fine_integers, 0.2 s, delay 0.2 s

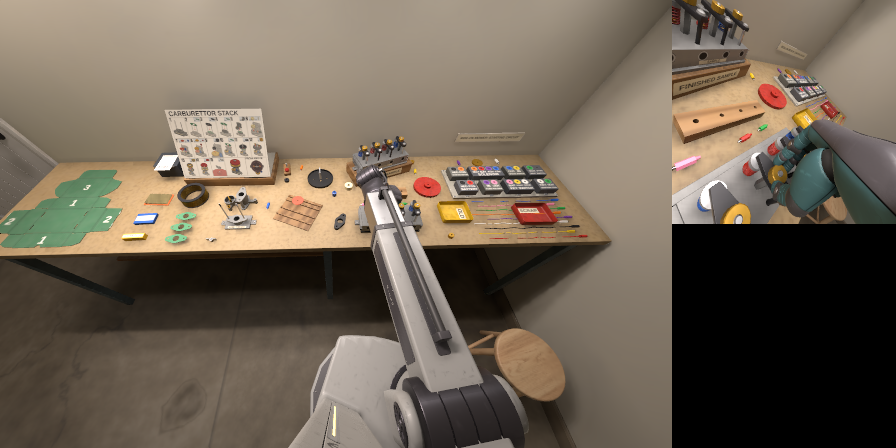R 649 205 974, 0 0 -100, 68 -74 0, 16, tips 12 31 122, 24 61 123, 7 63 124, -8 29 63, -17 31 56. Base. Camera 22 197 1678, 54 19 -82, 34 -94 0
64936,20538,97424,-29250,-11428,7,1633,1166,3068,12169,2431,6110,12259,679,6293,12381,-758,2896,6346,-1712,3131,5600,0,0,0

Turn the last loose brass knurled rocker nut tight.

64802,20421,97548,-28523,-13064,-20,1951,1118,2902,12151,2411,6293,12275,786,6474,12314,-852,2895,6345,-1642,3140,5732,-12,4,2
